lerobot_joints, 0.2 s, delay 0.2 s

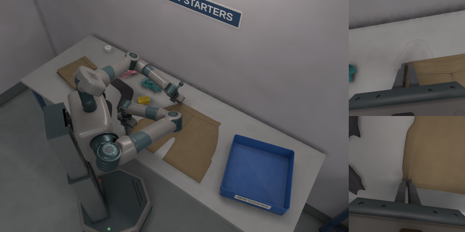R joints 76 -19 -111 112 -104 79 -80, 228 172 15, -7 -5 -100, 55 -83 0, 8. L joints 68 45 -90 104 43 -81 99, 662 313 19, 38 24 -89, 55 -84 1, 10. Torso joints 755. Base. Camera 103 -943 1565, 24 58 -78, 93 -36 2
{"right_j1.pos": 76.3, "right_j2.pos": -18.7, "right_j3.pos": -111.4, "right_j4.pos": 111.9, "right_j5.pos": -104.1, "right_j6.pos": 78.9, "right_j7.pos": -79.6, "right_grip.pos": 7, "left_j1.pos": 68.2, "left_j2.pos": 44.9, "left_j3.pos": -90.4, "left_j4.pos": 103.6, "left_j5.pos": 43.4, "left_j6.pos": -81.3, "left_j7.pos": 98.8, "left_grip.pos": 7, "t1.pos": 755.2, "forward.pos": 0.0, "left.pos": 0.0, "turn_left.pos": 0.0}

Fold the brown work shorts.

{"right_j1.pos": 76.3, "right_j2.pos": -17.6, "right_j3.pos": -111.6, "right_j4.pos": 112.2, "right_j5.pos": -103.8, "right_j6.pos": 78.6, "right_j7.pos": -80.3, "right_grip.pos": 6, "left_j1.pos": 68.2, "left_j2.pos": 44.0, "left_j3.pos": -90.3, "left_j4.pos": 102.5, "left_j5.pos": 43.8, "left_j6.pos": -81.2, "left_j7.pos": 98.5, "left_grip.pos": 3, "t1.pos": 754.7, "forward.pos": 0.0, "left.pos": 0.0, "turn_left.pos": 0.0}
